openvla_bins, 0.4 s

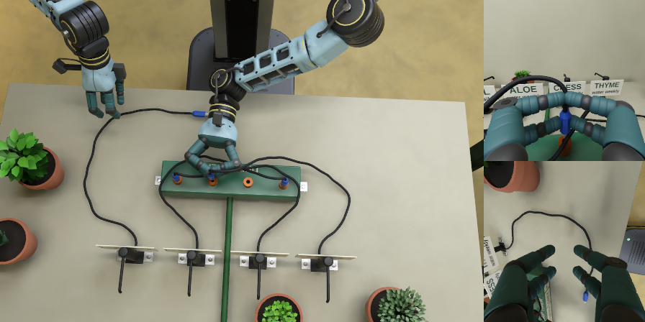R -294 -123 1017, -2 59 81, 4 -81 59, 26, tips 19 -21 131, 19 21 131, -19 21 131, -19 -21 131. L -67 40 957, -17 95 -26, -99 -16 5, 0, tips 19 6 107, 19 -5 106, -19 -11 106, -19 14 108. Camera 1058, 0 -28 -96

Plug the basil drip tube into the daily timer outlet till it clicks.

128 128 128 128 128 128 58 128 128 128 128 128 128 128 128 128 128 128 128 129 131 135 128 125 129 0 128 128 128 128 128 128 128 128 128 128 128 128
